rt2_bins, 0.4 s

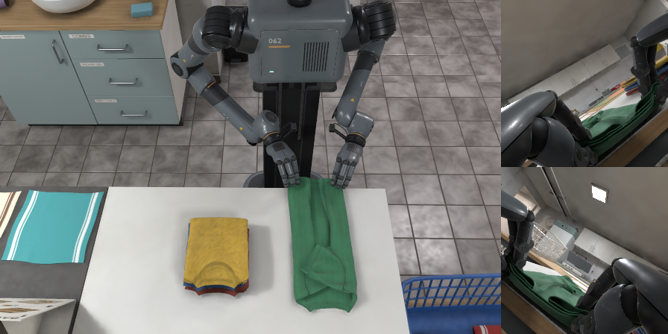R 318 -6 32, 64 28 -71, 69 18 70, 0, tips 17 35 125, 24 51 125, 6 52 126, -13 48 121. L 321 126 26, 63 -30 -72, -69 21 -69, 0, tips 16 -36 125, 24 -51 125, 6 -53 126, -13 -47 121. Base. Camera 1210 -100 1284, -60 -3 -80, -1 100 -3

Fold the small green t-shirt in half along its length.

0 138 128 149 126 141 127 255 128 128 128 128 128 128 128 128 128 128 128 128 138 127 149 131 141 128 255 128 128 128 128 128 128 128 128 128 128 128 128 128 128 128
